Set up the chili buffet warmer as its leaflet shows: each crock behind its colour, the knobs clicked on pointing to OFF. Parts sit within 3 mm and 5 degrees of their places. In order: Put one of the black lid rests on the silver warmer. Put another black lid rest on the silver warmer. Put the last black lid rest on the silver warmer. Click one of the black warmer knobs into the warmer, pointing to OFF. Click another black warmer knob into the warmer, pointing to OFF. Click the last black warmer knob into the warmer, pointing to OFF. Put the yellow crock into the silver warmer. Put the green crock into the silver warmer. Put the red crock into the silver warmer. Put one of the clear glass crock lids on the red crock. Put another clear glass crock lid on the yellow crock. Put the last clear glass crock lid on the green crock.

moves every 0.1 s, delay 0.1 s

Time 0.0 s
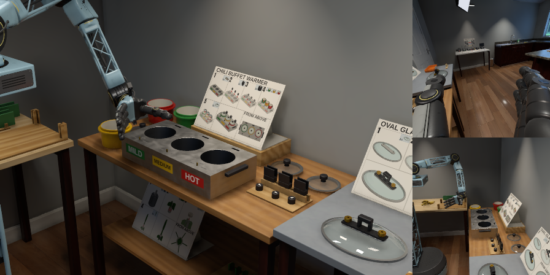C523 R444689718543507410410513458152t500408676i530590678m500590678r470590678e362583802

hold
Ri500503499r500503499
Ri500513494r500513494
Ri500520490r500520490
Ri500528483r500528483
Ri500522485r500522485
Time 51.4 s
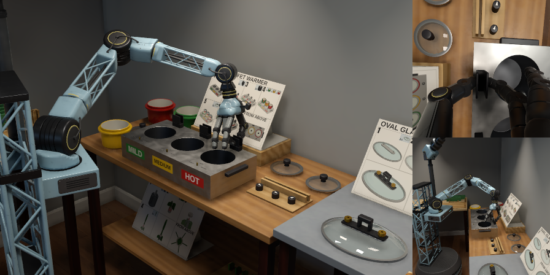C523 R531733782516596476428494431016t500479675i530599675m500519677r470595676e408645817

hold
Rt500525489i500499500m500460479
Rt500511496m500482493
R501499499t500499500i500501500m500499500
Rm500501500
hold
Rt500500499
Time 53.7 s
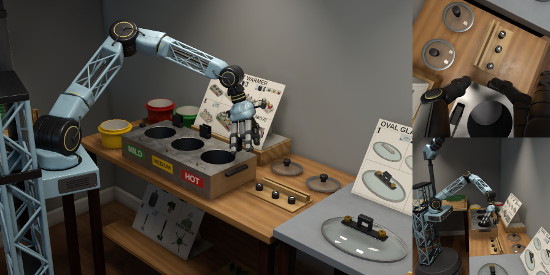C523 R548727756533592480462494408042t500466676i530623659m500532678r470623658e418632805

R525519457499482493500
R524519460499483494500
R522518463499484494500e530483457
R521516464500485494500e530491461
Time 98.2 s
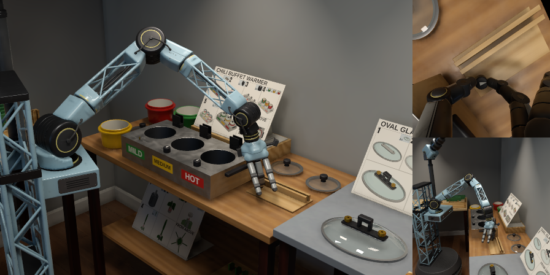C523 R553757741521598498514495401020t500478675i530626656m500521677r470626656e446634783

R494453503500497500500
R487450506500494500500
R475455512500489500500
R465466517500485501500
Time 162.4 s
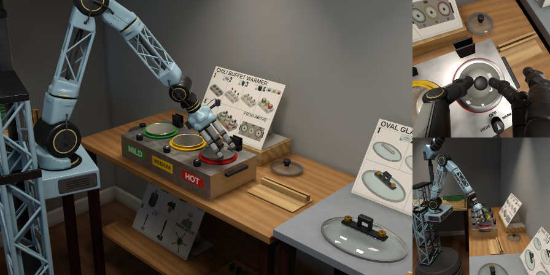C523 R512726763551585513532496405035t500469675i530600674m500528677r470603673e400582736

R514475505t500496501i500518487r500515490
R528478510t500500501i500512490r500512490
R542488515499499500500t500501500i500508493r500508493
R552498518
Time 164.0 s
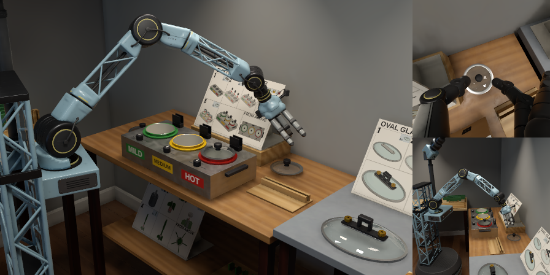C523 R583728788550586513533495406046t500465676i530625657m500534678r470623658e443616765

R505547501
R501538499
R499527499
R500515499
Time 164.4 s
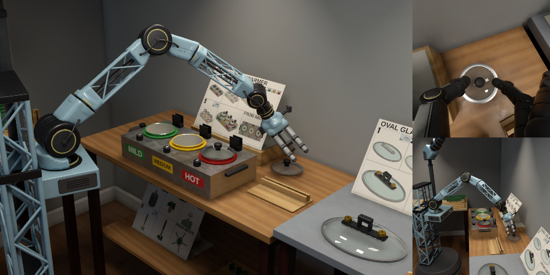C523 R586745789551585513533495406046t500465676i530625657m500534678r470623658e451626766

R499507500
hold
hold
hold
R500509501t500502500m500499500
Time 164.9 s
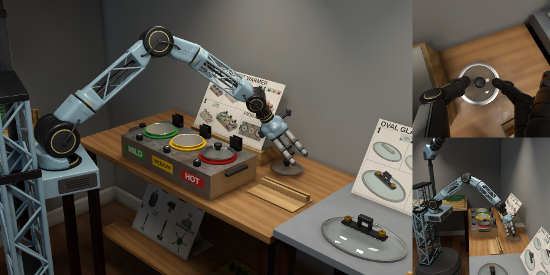C523 R586748789551585513533495406046t500465676i530625657m500534678r470623658e452627766

R500517501t500501500m500500501
R500521501t500506498i500498501m500491498r500500499
R500517500t500501500i500500499m500499500r500502498
R499514499t500501500i500501499m500498500r500502498
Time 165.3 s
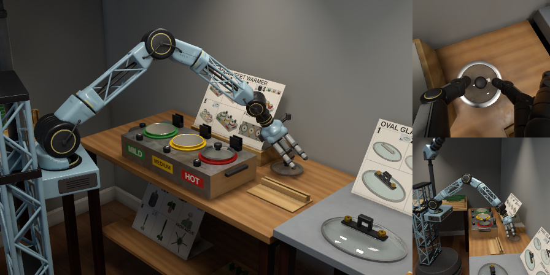C523 R586753789551585513533495406042t500466675i530624658m500532678r470623659e454630766

R500513499t500508499i500498502m500489498r500501499
R500507499t500500501i500501500m500500501r500503497
R500502500r500505496
Rm500506502r500505496
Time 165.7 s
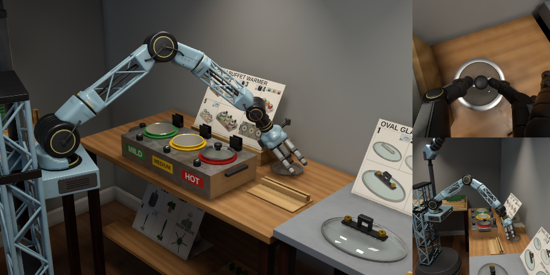C523 R586758789551585513533495406030t500471675i530623658m500525677r470620661e456632766

Rt500498500m500503500r500504496
Rr500501499
Rt500504500m500495500
Rt500505500m500495500
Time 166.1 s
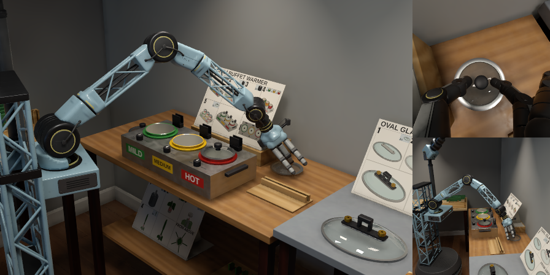C523 R585758789551585513533495406039t500468676i530625657m500530678r470622659e456632766

hold
Rt500505500m500495500
Rt500505500m500495500
Rt500505500m500499500
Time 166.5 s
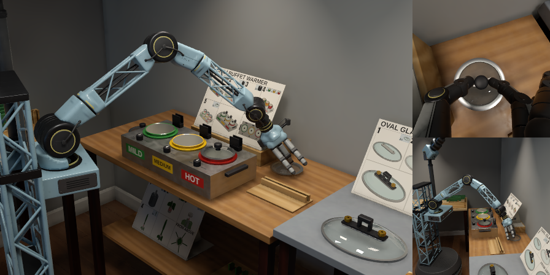C523 R585758789551585513533495406029t500473676i530625657m500525678r470623659e456632766

Rt500505498i500499501m500491497r500501499
Rt500517493i500496503m500473488r500498501
Rt500527487i500493506m500457477r500495504
Rt500530486i500493506m500454475r500492506
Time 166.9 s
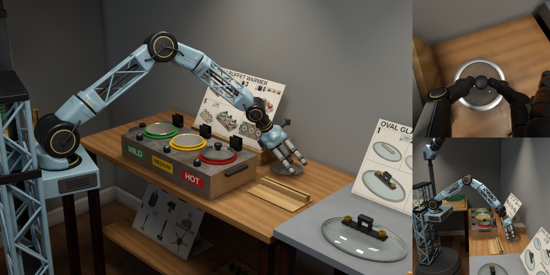C523 R585758789551585513533495406024t500475675i530622659m500523678r470620662e456632766

Ri500492506r500494505
Ri500492506r500496503
Ri500492506m500455475r500498501
Ri500492505r500498501
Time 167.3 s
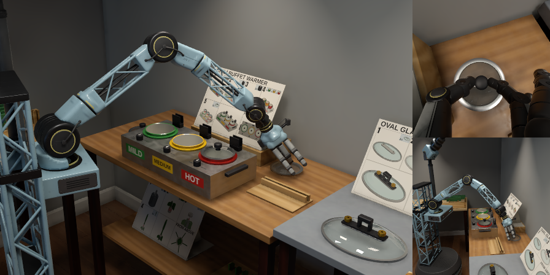C523 R585758789551585513533495406023t500476675i530613667m500523677r470610669e456632766

Ri500492505r500498501
R500498500i500495503r500495503
R500491500i500494503r500495503
R500483500
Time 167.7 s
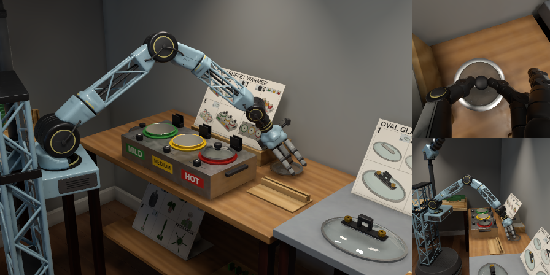C523 R586758789551585513533495406023t500476675i530605672m500523677r470606671e456632766

R499470500r500496502
R499460499i500495502
R498450499e481479502
R496445498i500495502r500497501e478477501
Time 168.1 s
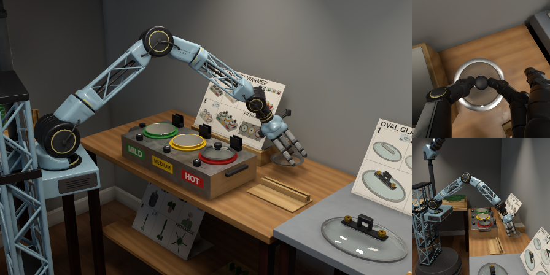C523 R585745789551585513533495406023t500476675i530599675m500523677r470601674e452627766

R490444497500499500500e476473497
R484446493r500497501
R475451487500498500500r500496502
R467458484500497500500
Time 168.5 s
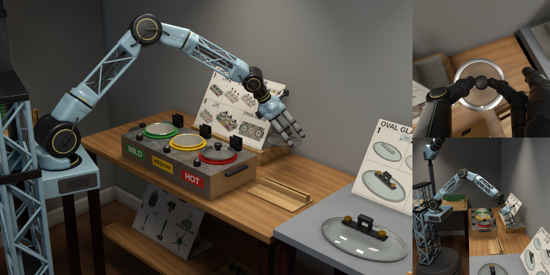C523 R581723787552584514534495406023t500476675i530595676m500523677r470598675e442616764

R457471480500497501500
R451482479500497501500
R447491480500496501500
R445493481500495501500
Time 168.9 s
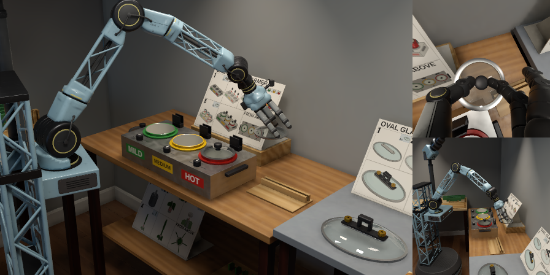C523 R563712779551584517538495408023t500476675i530595676m500523677r470595676e428600756

R444495484500495501500
R443496488499496501500
R442498494499496501500
R442498499500496501500
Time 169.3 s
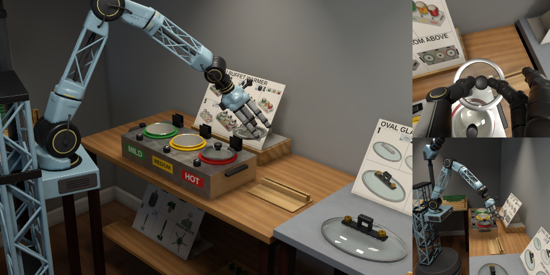C523 R541710773550584519543495410023t500476675i530595676m500523677r470595676e413588744

R442499504500495501500
R443499508500495501500
R443500514499495501500
R445501517500496501500
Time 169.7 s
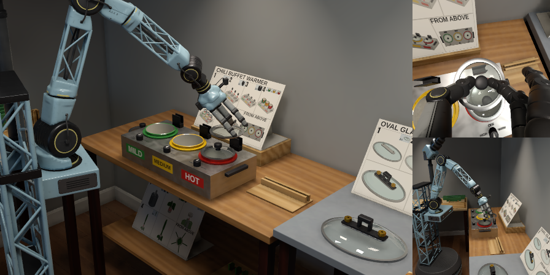C523 R518709775549584523549495413023t500476675i530595676m500523677r470595676e397581735

R448505521500496501500
R451509523500496501500
R452512526499496501500
R452514526500496501500
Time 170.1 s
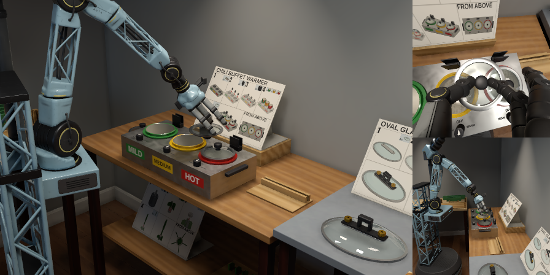C523 R497712784548584525554495416023t500476675i530595676m500523677r470595676e384578731

R458518524500496501500
R467522519500497501500
R480521513
R488516507
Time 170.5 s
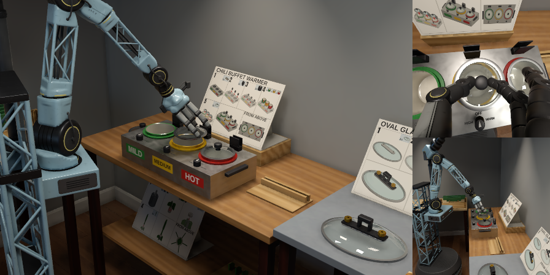C523 R482719793546585527557495418023t500476675i530595676m500523677r470595676e380577732

R495508502
hold
hold
hold
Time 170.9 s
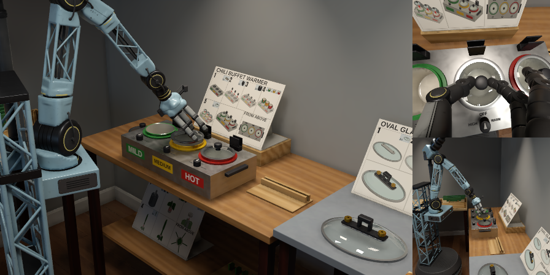C523 R480723794546585527557495418023t500476675i530595676m500523677r470595676e381578735

R500503500500499499500
R501507500
R501509500
R500508500
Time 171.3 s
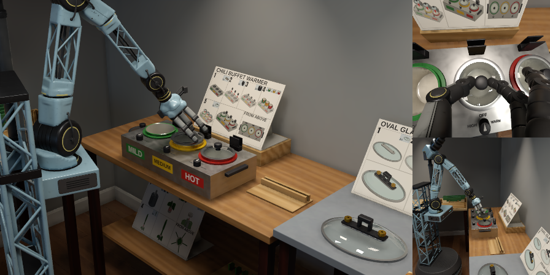C523 R480725794546584528558495419023t500476675i530595676m500523677r470595676e383578735

R499506500
R500504500
R500502499
hold
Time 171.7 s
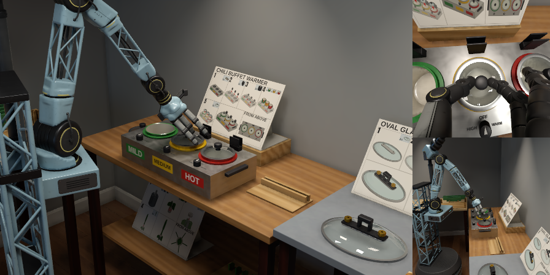C523 R480727794546584528558495419023t500476675i530595676m500523677r470595676e385579736

hold
R500500500
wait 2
R500501500
R500503500
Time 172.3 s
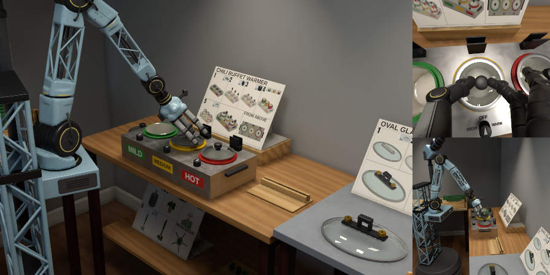C523 R480727794546584528558495419023t500476675i530595676m500523677r470595676e386579736

R500499500
hold
R500500500
hold
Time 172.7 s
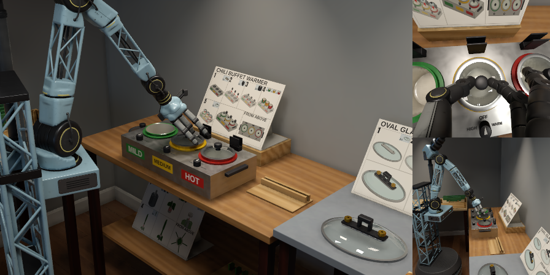C523 R480727794546584528558495419023t500476675i530595676m500523677r470595676e386579736

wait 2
R500499500t500526488m500458478
Rt500512496m500480493
Rt500499500m500499500
Rm500501500
hold
Rt500500499
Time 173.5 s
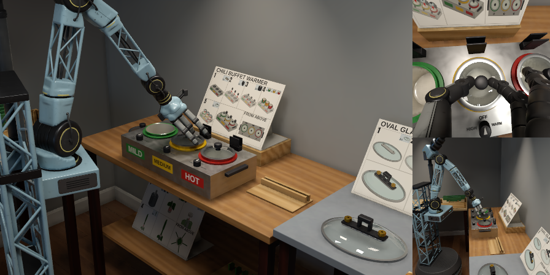C523 R480727794546584528558495419027t500474675i530595676m500525678r470595676e386579736

Rt500499500m500501500
R500496500t500494500i500505497m500505500r500505497
R499489500t500490500i500516491m500509500r500517491
R497484503i500517491r500517490
R495482507500499500500t500495500i500521487m500504500r500516490
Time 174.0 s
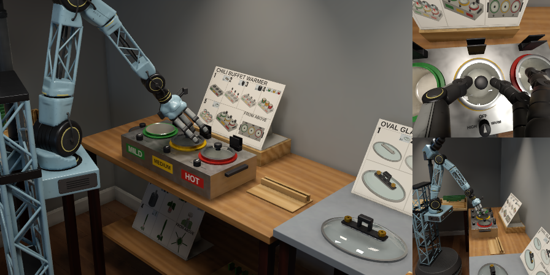C523 R480724794546584528558495419040t500468675i530604671m500531678r470606671e384578735

R494483510499498500500i500515489r500512491
R492485513499497500500i500511492r500512491e489498493
R483491526500495501500r500508493
R475497539500494501500i500503497
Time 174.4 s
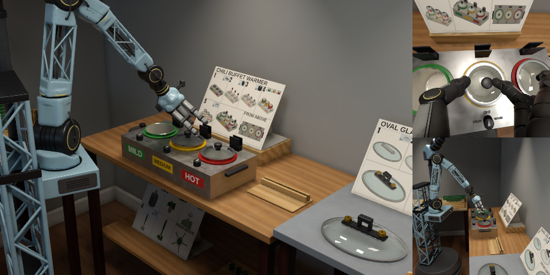C523 R477718799545584529561494421045t500465675i530622659m500533678r470621660e378577733

R469503547499492501500r500502498
R467504549499491501500
R468504548499491501500r500501499
R468505548500492501500i500501500
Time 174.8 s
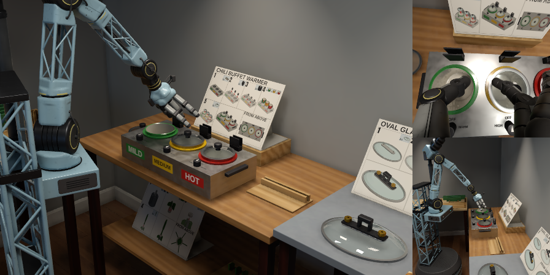C523 R464719818541585532569494428045t500465675i530624657m500533678r470624657e375578738

R467505548500491501500
R468505547500491501500
R469504546500491501500
R468505548500492501500
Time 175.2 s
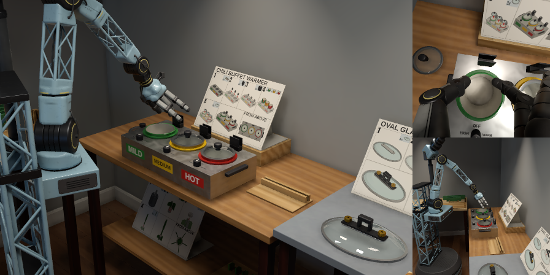C523 R451721837536586536577494437045t500465675i530625657m500533678r470624657e373580747

R469505548500492501500
R469506547499491501500
R469506547499491501500
R468508547500491501500
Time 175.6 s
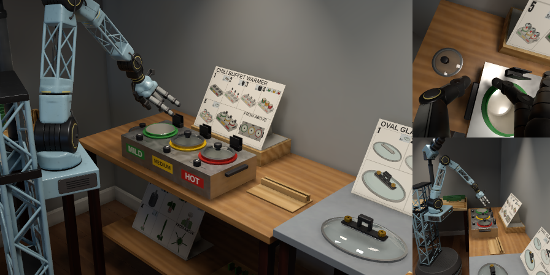C523 R438724857531587538584494446045t500465675i530625657m500533678r470624657e371583758

R469514546500492501500
R472521544500492501500
R474527542500492501500
R476531538500493501500
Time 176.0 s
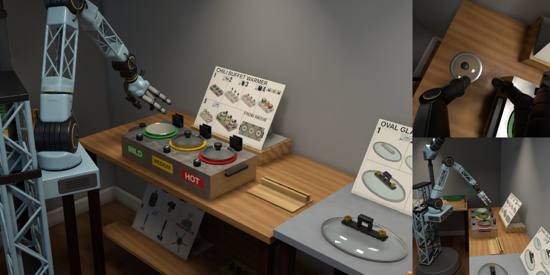C523 R426730875525588540590495456045t500465675i530625657m500533678r470624657e370589770

R481534529500495501500
R487535520500496500500
R494528510
R498519503501499500500
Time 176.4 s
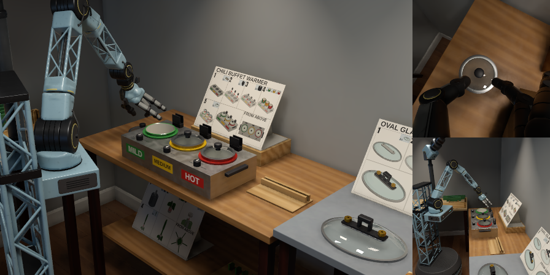C523 R418744887522589541592495462045t500465675i530625657m500533678r470624657e371597784

R499509500
hold
hold
hold
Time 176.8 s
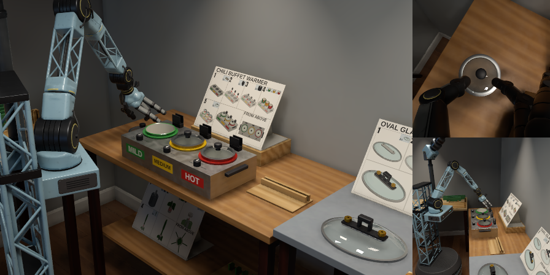C523 R418748887522588542593495463045t500465675i530625657m500533678r470624657e372600787

hold
hold
R505508509t500502500m500497500
R509516516m500495499r500499501
R508520515t500510498i500497503m500483496r500495504
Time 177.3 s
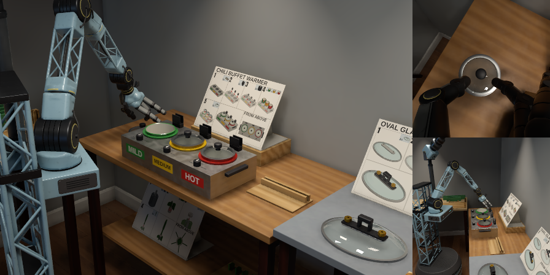C523 R418748888522588542593495463045t500465675i530625657m500533678r470624657e372600788

R503517507t500501500i500500499m500499500r500501500
R500512501t500505499i500499501m500493499r500499501
R500512500t500497501i500502498m500508502r500503498
Rt500498501
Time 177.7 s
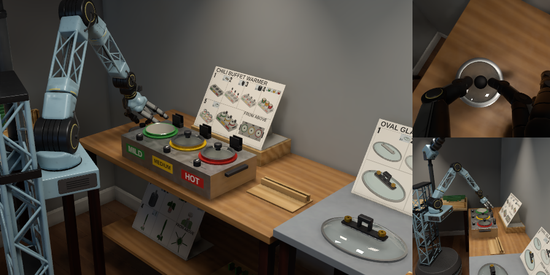C523 R420756892521588541593495463032t500469675i530623658m500525677r470624658e375606795

R500502499
Ri500502498
hold
hold
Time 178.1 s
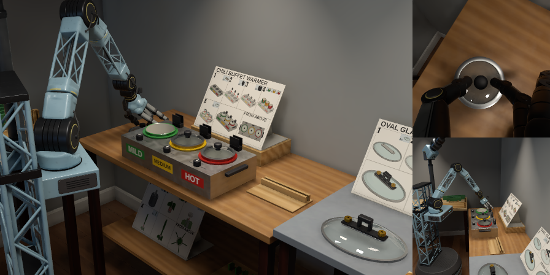C523 R421758892521588542593495463039t500468675i530622659m500530678r470625657e375606796

Rt500503500i500502498m500497500
Rt500504500i500502498m500496500
Rt500504500m500496500
Rt500504500m500496500
Rt500504500m500496500
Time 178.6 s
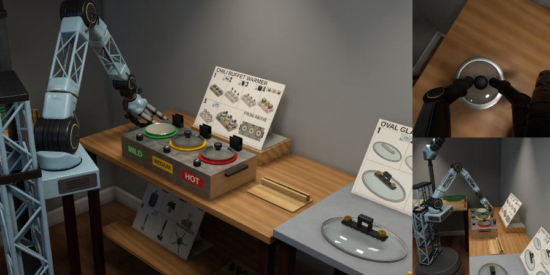C523 R420758892521588542593495463032t500471675i530621660m500527678r470625657e375606796

Rt500504500m500496500
Rt500499500m500496500
Rt500504499m500493498r500499501
Rt500517494i500499500m500475490r500496503
Rt500528488i500496503m500460479r500493506
Rt500531486i500493505m500457476r500492506
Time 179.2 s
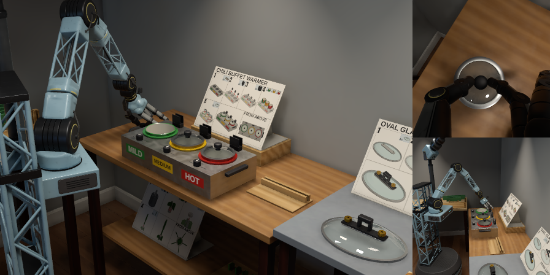C523 R421758892521588542593495463025t500474675i530621661m500522677r470624658e375606796

Rt500531486i500494504m500456476r500492506
Ri500497502r500492506
Ri500499500r500492505
Rr500492505
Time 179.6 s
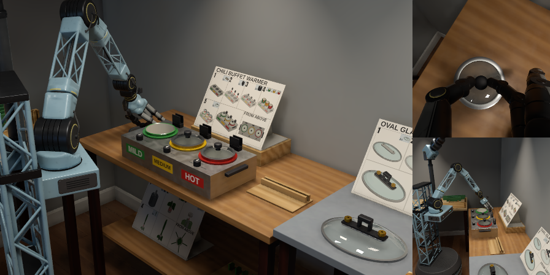C523 R420758892521588542593495463023t500476675i530607671m500522677r470614665e375606796

R500498500i500502498r500492505
R501491499r500492505
R501483497i500505497m500456475r500492505
R503471492500501500500r500493504
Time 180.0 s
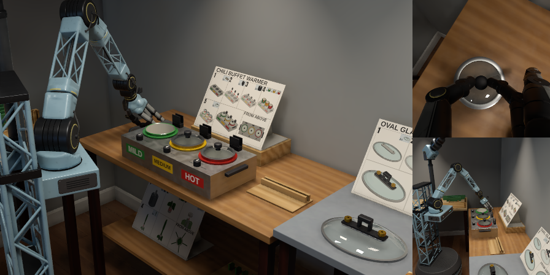C523 R421757892521588542593495463023t500476675i530602674m500522677r470604672e375606795

R505462486500502500500
R509455479500502500500
R511453471500503500500
R514455465500504500500
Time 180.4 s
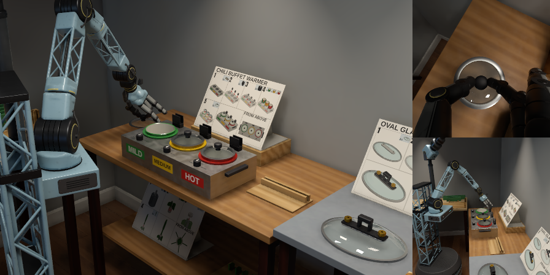C523 R423743887522588542592495461023t500476675i530607671m500522677r470598675e373598785

R516459461500504500500
R518465456499505500500e502477455
R520470453499505500500e502479456
R520474450499506500500e500481456
